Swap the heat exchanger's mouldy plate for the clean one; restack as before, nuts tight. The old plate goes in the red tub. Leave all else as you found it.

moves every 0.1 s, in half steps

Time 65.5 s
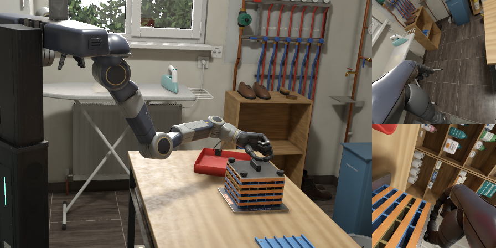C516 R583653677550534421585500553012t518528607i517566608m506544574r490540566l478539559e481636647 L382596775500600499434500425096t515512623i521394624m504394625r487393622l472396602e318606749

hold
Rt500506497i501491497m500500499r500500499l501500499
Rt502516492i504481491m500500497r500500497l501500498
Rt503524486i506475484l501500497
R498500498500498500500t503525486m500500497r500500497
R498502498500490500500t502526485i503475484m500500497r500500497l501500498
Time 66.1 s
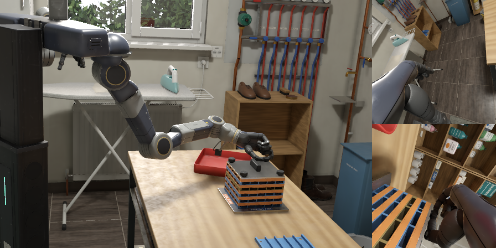C516 R583653677551534421584500554009t517530607i518565608m506544571r490540563l479539557e481636647 L382596775500600499434500425096t515512623i521394624m504394625r487393622l472396602e318606749

R498500498500484500500m500500497r500500497l501500498
R498498498500482500500m500500497r500500497l500500498
R500500498500482500500i505474482m500500497r500500497l500500498
R500500498500486500500
R500500498500490498500m500500497r500501497l500501498
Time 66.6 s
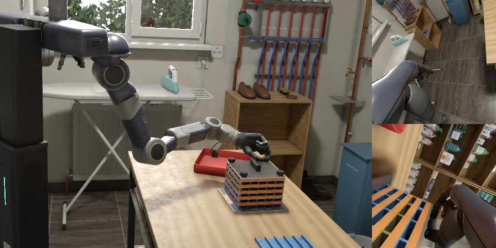C516 R583653677561534429576501565008t518531606i518565609m506544567r490540559l479540554e477640642 L382596775500600499434500425096t515512623i521394624m504394625r487393622l472396602e318606749

R500500498500492498500
R500500498502494500500
R500500498502494500500m500501498r500501499l500501499
hold
R502500500500496498500
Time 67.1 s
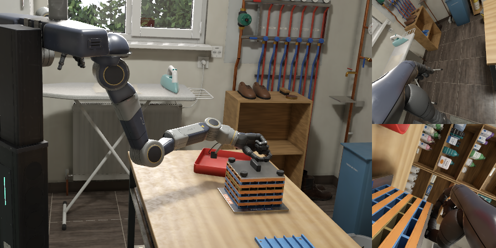C516 R583653677565535432572500569009t518531606i518565609m506545563r490541557l478541552e475641641 L382596775500600499434500425096t515512623i521394624m504394625r487393622l472396602e318606749

R502500500500494498500t502524486r500502499l500501499
R500500498500494500500
R500500498500494500500
R502500500500494500500
R500500500500494500500
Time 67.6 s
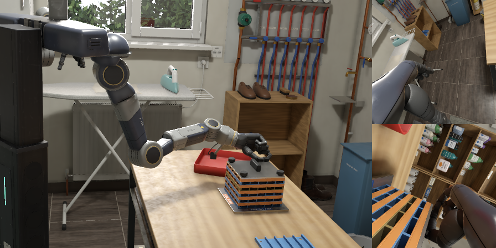C516 R583653677567534435569501572009t518531606i518565609m506545563r490543556l478542551e474641640 L382596775500600499434500425096t515512623i521394624m504394625r487393622l472396602e318606749

R500500498500494498500
R502500500500494498500
R502500500502494500500t502524487i506474480
R500500500502492500500
R502500500500492500500
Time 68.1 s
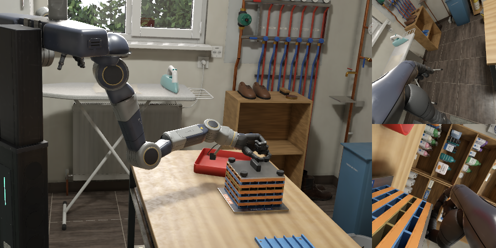C516 R584653677570534438566500575009t518531606i517565609m506545563r490543556l478542551e473642638 L382596775500600499434500425096t515512623i521394624m504394625r487393622l472396602e318606749

R500498500500494500500
R500498500500494500500
R500500500500494500500
R500500500500492498500
hold
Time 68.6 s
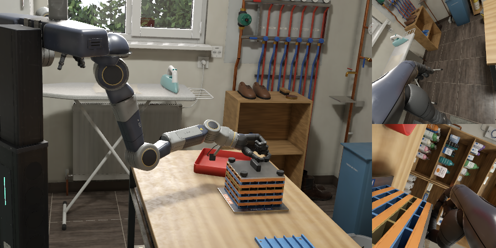C516 R584653677573534440563500577009t518531606i517565609m506545563r490543556l478542551e471642637 L382596775500600499434500425096t515512623i521394624m504394625r487393622l472396602e318606749

R500500500500494500500
R500498500500492500500
R500500500500492500500
R500500500500492500500t502523488i506474479
hold
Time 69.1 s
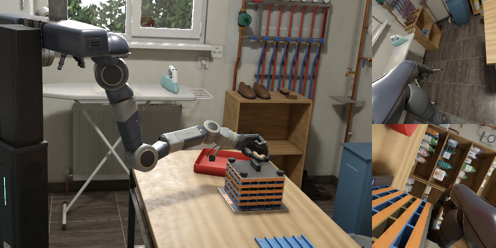C516 R584653677576534444559500580009t519531605i517565609m506545563r490543556l478542551e470643636 L382596775500600499434500425096t515512623i521394624m504394625r487393622l472396602e318606749

R500500500500494500500
R500500500500492500500
R500500500500490500500
R500500500500488500500t501523490
R500500500500486500500
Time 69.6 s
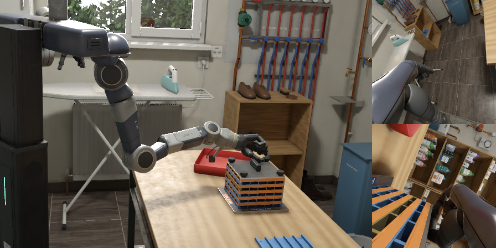C516 R584653677579534448555500584009t519531605i518565609m506545563r490543556l478542551e469643635 L382596775500600499434500425096t515512623i521394624m504394625r487393622l472396602e318606749

hold
hold
R500500500502490504500
R500500500506482510500
R500500498510476518500
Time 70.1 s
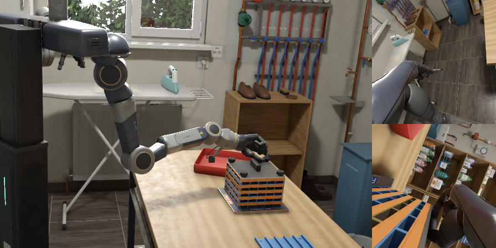C516 R584653677581538456548500588009t519530605i518565609m506545563r490543556l478542551e468644633 L382596775500600499434500425096t515512623i521394624m504394625r487393622l472396602e318606749

R502500498511472526500i506474478
R502500498513468532500
R502500498513466536500
R500500498511464538500e559466451
R500500498509464538500
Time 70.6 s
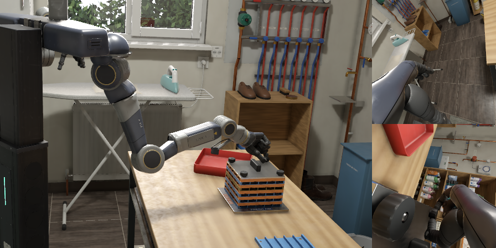C516 R584654678575564483522501598009t518530606i517564608m506545563r490543556l478542551e479639623 L382596775500600499434500425096t515512623i521394624m504394625r487393622l472396602e318606749

R498500498507470532500
R498500500504484518500
R496500500
hold
hold
Rt501514494i503484490
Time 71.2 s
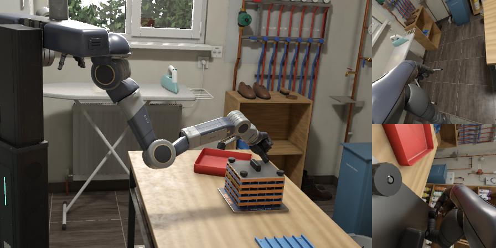C516 R584654678566575494509500600009t518530606i517564608m506545563r490543556l478542551e486634620 L382596775500600499434500425096t515512623i521394624m504394625r487393622l472396602e318606749

Rt500501500i500498500
Rt500499500i500501500
Rt500497501i500503500
Rt500496501i500504499
Rt499493501i499507499m500499502r500499502l500499501
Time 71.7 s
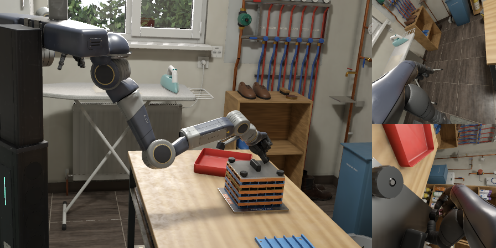C516 R584655678566575494509500600015t518526607i517568608m506545563r490543556l478542551e486634620 L382596775500600499434500425096t515512623i521394624m504394625r487393622l472396602e318606749

Rt499493500m500499506r500499504l501498503
Rt499496499m500498507l501498506
Ri500501500m500499507r500499506l501499504
Rm500500505
Rm500501504r500499505l500500502
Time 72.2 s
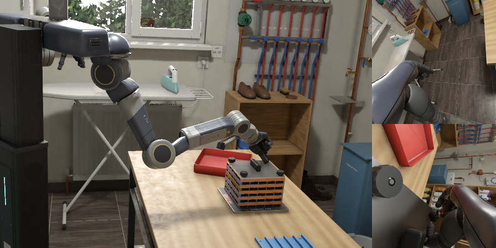C516 R584654678566575494509500600022t517521607i517573608m506543572r490541563l479540556e486634620 L382596775500600499434500425096t515512623i521394624m504394625r487393622l472396602e318606749

Rr500499503
Rr500500502
Rl500500502
hold
R498494498
R498486498l501499501
R500474498
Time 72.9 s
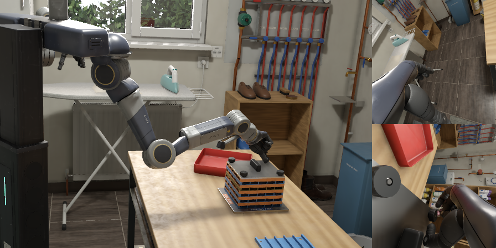C516 R584653678566575494509500600022t517521607i517573608m506544574r490541566l478540559e486634620 L382596775500600499434500425096t515512623i521394624m504394625r487393622l472396602e318606749

R500458498500500502500
R498452500500500504500
R498458500502500504500
R500472498
hold
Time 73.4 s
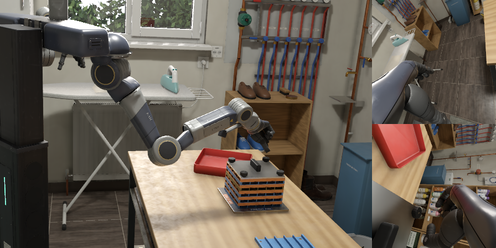C516 R584644678564576495509500600022t517521607i517573608m506544574r490541566l479539560e490631619 L382596775500600499434500425096t515512623i521394624m504394625r487393622l472396602e318606749

hold
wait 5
Rt500500501i500500502m500500501
Rt501496507i500506509m499500510
Rt502485515i501519516m499508530
Rt500474516i505528514m499536546
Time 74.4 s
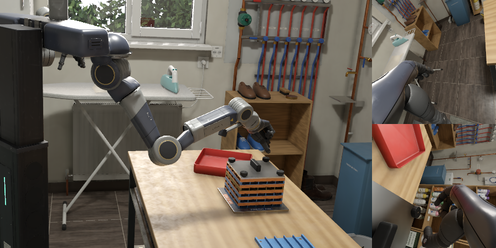C516 R584643678564576495509500600038t518512618i517586621m505545594r490541566l479539560e490631619 L382596775500600499434500425096t515512623i521394624m504394625r487393622l472396602e318606749

Rt500472509i504523507m501559540
Ri503513501m501554521
Rt498492499i504505499m501529503
Rt498497499m500512499
Rm500504500
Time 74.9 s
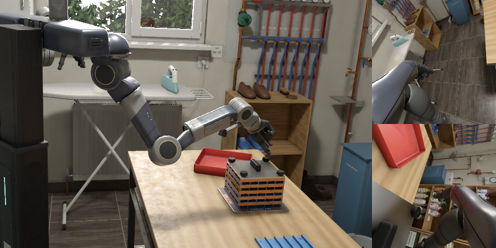C516 R584643678564576495509500600096t516489623i523602625m506605625r490541566l479539560e490631619 L382596775500600499434500425096t515512623i521394624m504394625r487393622l472396602e318606749

Rt499499500
hold
hold
hold
R498490498500502502500t500512502i500495500m500493500
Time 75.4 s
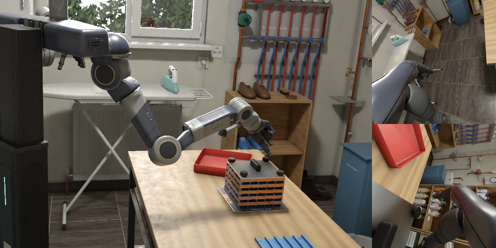C516 R584643678564577494509500600096t515488623i524602626m506606625r490541566l479539560e490631619 L382596775500600499434500425096t515512623i521394624m504394625r487393622l472396602e318606749

R494482498500508504500i500491500m500488500
R486476498502526508500t500511501m500488500
R474478497504544514500t500510500m500488500
R464488497507562520500t500509500i500494499m500488500
R458498493511574524500t500509500i500490500m500488500
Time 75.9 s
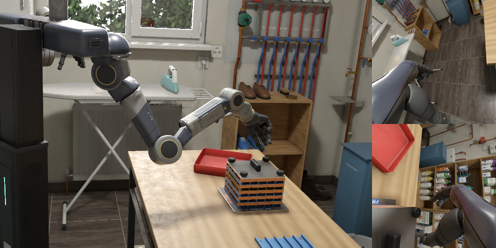C516 R578639677548585476545500589067t515506625i523589626m506587625r490541566l479539560e490631623 L382596775500600499434500425096t515512623i521394624m504394625r487393622l472396602e318606749

R456502493517580524500t500510500i500490500m500488500
R456504491519584522500t500509500i500490500m500488500
R456504489522584519500t500509500i500489500m500489500e499504532
R454504487526584515500t500509500i500489500m500495500e497504528
R452506485528582511500t500508500i500494500m500497500
